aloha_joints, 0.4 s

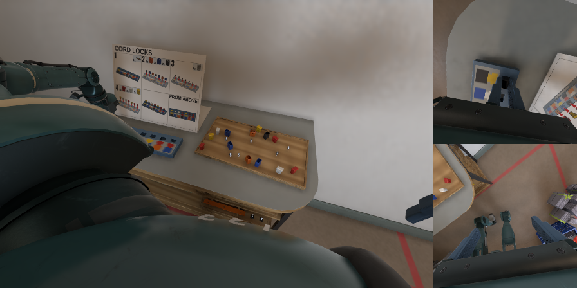R joints 98 50 -76 125 -74 103 -103, 343 -176 1032, 0 0 -100, 0 -100 0, 110. L joints 63 98 -94 64 109 -64 -105, 229 723 806, 0 0 -100, 92 40 0, 14. Torso joints 356. Base. Head 40 48. Camera 90 50 1282, 52 43 -74, 64 -77 0
[1.093, 1.710, -1.645, 1.114, 1.897, -1.120, -1.835, 0.13, 1.714, 0.880, -1.331, 2.182, -1.289, 1.800, -1.796, 1.00, 0.356, 0.000, 0.000, 0.000, 0.690, 0.837]

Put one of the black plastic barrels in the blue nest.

[1.089, 1.705, -1.654, 1.110, 1.905, -1.107, -1.837, 0.26, 1.715, 0.878, -1.332, 2.181, -1.288, 1.801, -1.795, 1.00, 0.356, 0.000, 0.000, 0.000, 0.690, 0.837]
